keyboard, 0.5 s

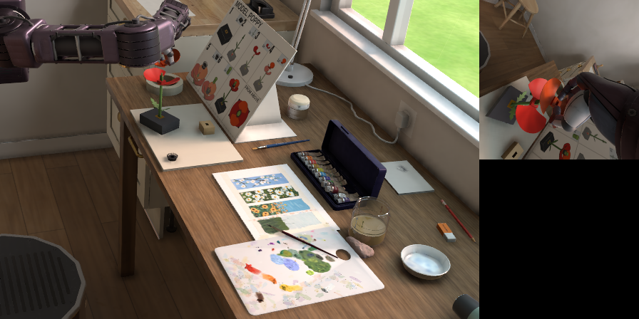R -118 800 1806, 27 95 15, -59 4 81, 6, tips 14 25 90, 15 51 92, 6 37 55, -8 35 49, -18 34 44. Base. Camera 992, 5 51 86, 100 -10 0

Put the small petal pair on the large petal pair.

> a3 f12 s3 q9 x6 thumb 0 -1 1 index -1 1 1 middle 0 0 1 ring 0 0 1
